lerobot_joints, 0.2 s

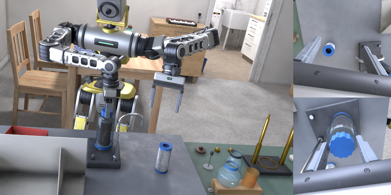R joints 87 -5 -88 78 -93 92 -26, 399 106 204, 0 0 -100, -95 -33 0, 57. L joints -41 122 44 99 -78 68 33, 500 341 322, 34 0 -94, 1 -100 0, 85. Torso joints 424. Base. Camera 1534 371 796, -91 -9 -40, -16 98 14
{"right_j1.pos": 87.4, "right_j2.pos": -4.8, "right_j3.pos": -88.0, "right_j4.pos": 78.4, "right_j5.pos": -93.0, "right_j6.pos": 91.7, "right_j7.pos": -25.9, "right_grip.pos": 52, "left_j1.pos": -41.0, "left_j2.pos": 121.5, "left_j3.pos": 44.3, "left_j4.pos": 99.3, "left_j5.pos": -77.7, "left_j6.pos": 68.1, "left_j7.pos": 32.8, "left_grip.pos": 77, "t1.pos": 424.1, "forward.pos": 0.0, "left.pos": 0.0, "turn_left.pos": 0.0}

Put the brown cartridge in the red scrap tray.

{"right_j1.pos": 87.2, "right_j2.pos": -4.9, "right_j3.pos": -87.8, "right_j4.pos": 78.4, "right_j5.pos": -93.2, "right_j6.pos": 91.9, "right_j7.pos": 0.6, "right_grip.pos": 52, "left_j1.pos": -41.0, "left_j2.pos": 121.5, "left_j3.pos": 44.3, "left_j4.pos": 99.3, "left_j5.pos": -77.7, "left_j6.pos": 68.1, "left_j7.pos": 32.8, "left_grip.pos": 77, "t1.pos": 424.1, "forward.pos": 0.0, "left.pos": 0.0, "turn_left.pos": 0.0}
